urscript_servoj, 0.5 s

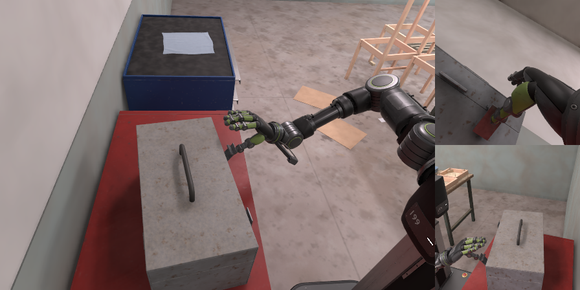R joints 92 102 63 116 -104 46 3, 505 -277 1070, 92 31 -23, 22 6 97, 83, tips 16 -3 113, 25 99 110, 7 102 115, -11 102 110, -29 97 91. Torso joints 774. Camera 619 286 1585, -9 -72 -69, -100 8 5
servoj([1.6061, 1.7817, 1.0929, 2.0208, -1.8186, 0.8071, 0.0477])
rq_move(0)
set_thumb([0.016, -0.003, 0.113])
set_index([0.025, 0.099, 0.110])
set_middle([0.007, 0.102, 0.115])
set_ring([-0.011, 0.102, 0.110])
set_little([-0.029, 0.097, 0.091])
set_torso([0.774])

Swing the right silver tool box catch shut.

servoj([1.6527, 1.7151, 1.1307, 1.9844, -1.7503, 0.7386, 0.0299])
set_thumb([0.016, -0.001, 0.114])
set_index([0.025, 0.100, 0.110])
set_middle([0.007, 0.101, 0.115])
